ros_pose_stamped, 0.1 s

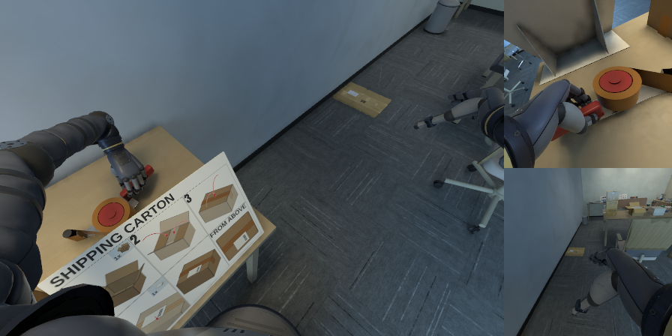R 599 -301 371, 56 40 -73, 71 -69 17, 96, tips 15 -13 123, 21 105 125, 4 106 126, -13 107 122, -28 105 102. L 432 491 51, -23 12 -97, 44 90 0, 15, tips 18 -31 123, 21 -62 126, 4 -61 125, -12 -59 121, -28 -57 109. Base. Head 12 53. Camera 124 15 693, 59 12 -80, 20 -98 0
right_pose: {position: {x: 0.5989, y: -0.3013, z: 0.3710}, orientation: {x: -0.844, y: -0.389, z: -0.363, w: 0.069}}
right_gripper: {position: 0.0960}
right_thumb: {thumb_x: 0.0147, thumb_y: -0.0126, thumb_z: 0.1228}
right_index: {index_x: 0.0209, index_y: 0.1045, index_z: 0.1246}
right_middle: {middle_x: 0.0036, middle_y: 0.1065, middle_z: 0.1255}
right_ring: {ring_x: -0.0128, ring_y: 0.1073, ring_z: 0.1219}
right_little: {little_x: -0.0285, little_y: 0.1047, little_z: 0.1020}
left_pose: {position: {x: 0.4318, y: 0.4910, z: 0.0512}, orientation: {x: -0.223, y: -0.966, z: -0.030, w: 0.127}}
left_gripper: {position: 0.0154}
left_thumb: {thumb_x: 0.0178, thumb_y: -0.0310, thumb_z: 0.1234}
left_index: {index_x: 0.0211, index_y: -0.0623, index_z: 0.1258}
left_middle: {middle_x: 0.0044, middle_y: -0.0606, middle_z: 0.1249}
left_ring: {ring_x: -0.0121, ring_y: -0.0588, ring_z: 0.1210}
left_little: {little_x: -0.0276, little_y: -0.0574, little_z: 0.1089}
base: {forward: 0.0000, left: 0.0000, turn_left: 0.000}
head: {pan: 0.203, tilt: 0.919}

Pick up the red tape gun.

right_pose: {position: {x: 0.5980, y: -0.3015, z: 0.3714}, orientation: {x: -0.844, y: -0.389, z: -0.363, w: 0.069}}
right_thumb: {thumb_x: 0.0147, thumb_y: -0.0126, thumb_z: 0.1231}
right_index: {index_x: 0.0210, index_y: 0.1055, index_z: 0.1240}
right_middle: {middle_x: 0.0036, middle_y: 0.1067, middle_z: 0.1255}
right_ring: {ring_x: -0.0127, ring_y: 0.1073, ring_z: 0.1220}
right_little: {little_x: -0.0284, little_y: 0.1049, little_z: 0.1022}
left_pose: {position: {x: 0.4274, y: 0.4931, z: 0.0821}, orientation: {x: -0.222, y: -0.966, z: -0.029, w: 0.127}}
left_gripper: {position: 0.0004}
left_thumb: {thumb_x: 0.0179, thumb_y: -0.0660, thumb_z: 0.1073}
left_index: {index_x: 0.0201, index_y: -0.0393, index_z: 0.1158}
left_middle: {middle_x: 0.0044, middle_y: -0.0512, middle_z: 0.1207}
left_ring: {ring_x: -0.0121, ring_y: -0.0556, ring_z: 0.1198}
left_little: {little_x: -0.0276, little_y: -0.0566, little_z: 0.1086}
